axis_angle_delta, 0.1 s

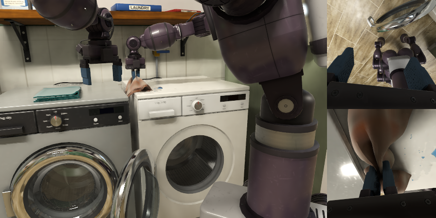R 732 -345 907, 0 0 -100, -71 -70 0, 9. L 550 94 966, 1 0 -100, -34 -94 -1, 94. Camera 19 667 1056, 47 -85 -25, -88 -48 -3

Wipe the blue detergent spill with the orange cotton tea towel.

right position: 0.2 -0.1 -3.3; rotation: 0.29 -0.81 0.51 0.2; gripper: 0.4
left position: 0.0 0.0 0.0
